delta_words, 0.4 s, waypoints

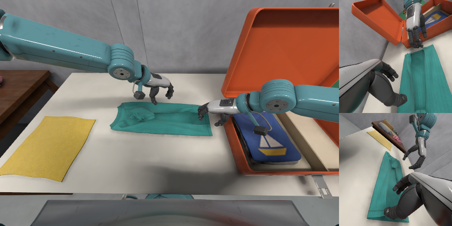R 166 401 247, -6 100 4, -89 -7 45, 50, tips 15 14 124, 21 80 125, 4 80 126. L -32 362 332, 0 100 1, -82 1 -57, 50, tips 15 -14 124, 21 -79 125, 4 -79 126. Base. Head 0 54. Camera 491, 0 81 58, 100 0 0

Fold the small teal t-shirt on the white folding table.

R up 2 near 7 tipnear 1 ccw 6 tipright 1 open 1t500499500i500500500m500500500 L right 12 up 3 away 4 cw 5 open 1t500501500i500499500m500499500 E499500
